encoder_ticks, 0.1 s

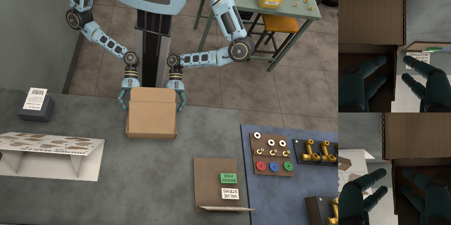R joints 16 19 -73 96 -44 -57 -6, 461 23 109, 88 21 -42, -22 98 2, 26, tips 18 -21 131, 19 21 130, -19 21 131, -19 -21 131. L joints 51 48 -119 116 -28 -90 36, 413 225 111, 88 22 -43, -24 97 -1, 27, tips 19 22 131, 19 -21 131, -19 -21 131, -19 21 131. Torso joints 853. Base. Camera 934 198 1062, -46 1 -89, -21 97 12
2235,2265,1215,3137,1550,1398,1975,26,18,-21,131,19,21,130,-19,21,131,-19,-21,131,2629,2598,691,3373,1729,1019,2457,27,19,22,131,19,-21,131,-19,-21,131,-19,21,131,853,0,0,2048

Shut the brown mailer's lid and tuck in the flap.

2213,2290,1206,3193,1540,1369,1965,26,18,-21,131,19,21,130,-19,21,131,-19,-22,131,2618,2605,684,3414,1713,981,2447,78,19,51,131,19,-51,131,-19,-51,131,-19,51,131,853,0,0,2048
